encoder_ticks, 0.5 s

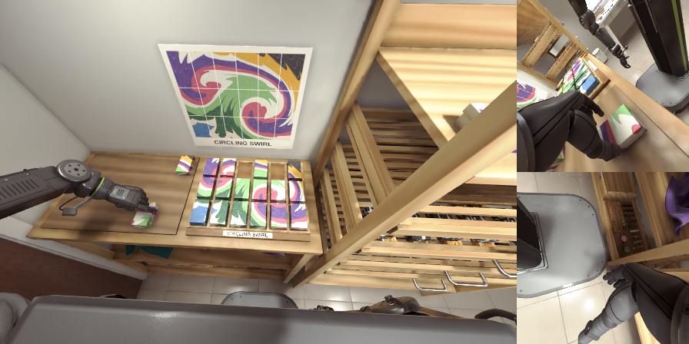R joints 11 20 -108 44 10 -22 63, 82 -216 513, -49 -34 -80, 66 46 -60, 81, tips 13 -10 103, 18 89 104, 3 90 105, -11 90 102, -24 88 86. L joints 69 81 -102 90 131 -56 -108, 379 399 916, 7 0 -100, 4 100 0, 34, tips 12 -7 105, 12 -71 106, 5 -36 62, -8 -34 55, -18 -33 50. Torso joints 827. Base. Camera 126 5 1488, 60 3 -80, 5 -100 0
2171,2281,814,2550,2165,1801,2764,81,13,-10,103,18,89,104,3,90,105,-11,90,102,-24,88,86,2828,2974,891,3075,3535,1405,814,34,12,-7,105,12,-71,106,5,-36,62,-8,-34,55,-18,-33,50,827,0,0,2048

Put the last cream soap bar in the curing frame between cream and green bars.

2171,2281,813,2550,2165,1801,2763,81,13,-10,103,18,89,104,3,90,105,-11,90,102,-24,88,86,2798,2953,884,3048,3555,1432,784,40,12,-3,105,12,-75,106,5,-36,62,-8,-34,55,-18,-33,49,827,0,0,2048
